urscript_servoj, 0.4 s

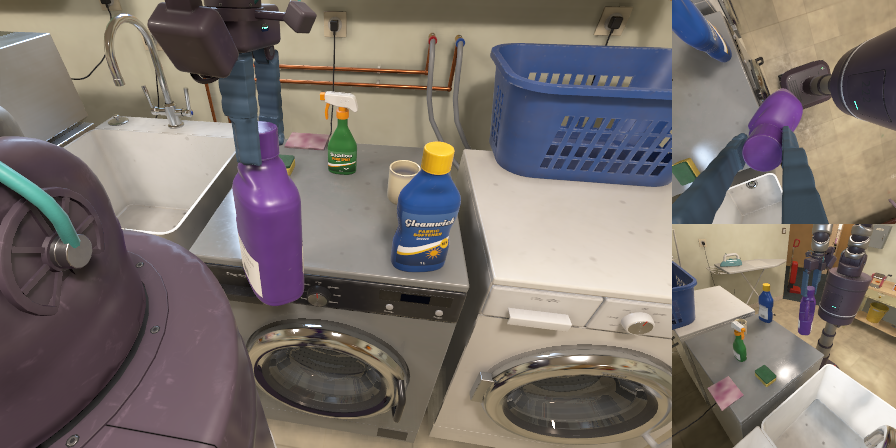R joints -6 4 27 31 -60 21 -47, 379 -21 1146, -11 1 -99, -98 16 11, 57. Torso joints 386. Camera -53 -215 1397, 76 12 -64, 16 -99 -1
servoj([-0.1132, 0.0782, 0.4645, 0.5334, -1.0454, 0.3747, -0.8174])
rq_move(131)
set_torso([0.386])

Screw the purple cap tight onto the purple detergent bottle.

servoj([-0.1112, 0.1232, 0.5116, 0.5192, -1.1368, 0.3880, -1.1469])
rq_move(152)
